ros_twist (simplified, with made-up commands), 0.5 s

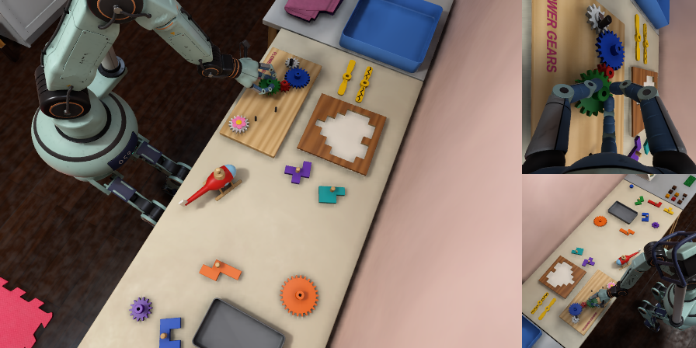R 383 433 85, 55 57 -61, 83 -38 40, 17, tips 0 -19 147, 8 5 143, -18 10 146. Base. Camera 683 -237 982, -17 35 -92, 88 47 2

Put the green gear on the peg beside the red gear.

twist: {linear: {x: 0.000, y: 0.000, z: -0.023}, angular: {x: 0.00, y: 0.00, z: -0.02}}
gripper: {position: 0.001}
thumb: {thumb_x: 0.000, thumb_y: 0.000, thumb_z: 0.000}
index: {index_x: 0.000, index_y: 0.000, index_z: 0.000}
middle: {middle_x: 0.000, middle_y: 0.000, middle_z: 0.000}
cmd_vel: {linear: {x: 0.000, y: 0.000}, angular: {z: 0.000}}
